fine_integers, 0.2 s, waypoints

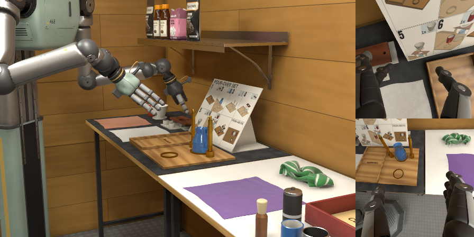R 550 -98 1055, 44 55 -71, 79 -62 1, 126, tips 0 -75 145, 23 74 147, 0 74 147, -23 74 147. L 472 503 933, 36 29 -89, 47 -88 -10, 92, tips 0 56 145, 23 -98 133, 0 -54 147, -23 -102 129. Base. Camera 1241 -1574 1333, -36 91 -20, 93 36 -1
54996,-9826,105503,-23654,-11563,-9824,12610,0,-7532,14509,2303,7368,14672,0,7368,14672,-2303,7368,14672,47167,50269,93331,-27890,-6596,-6396,9219,0,5579,14483,2303,-9784,13332,0,-5410,14677,-2303,-10237,12945,0,0,0

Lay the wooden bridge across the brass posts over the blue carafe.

55004,-9825,105514,-23649,-11564,-9826,12610,0,-7528,14510,2303,7360,14675,0,7360,14675,-2303,7360,14675,45172,55269,92230,-27896,-7180,-5564,9300,0,5632,14468,2303,-10244,12867,0,-5368,14672,-2303,-10279,12929,-1,0,1
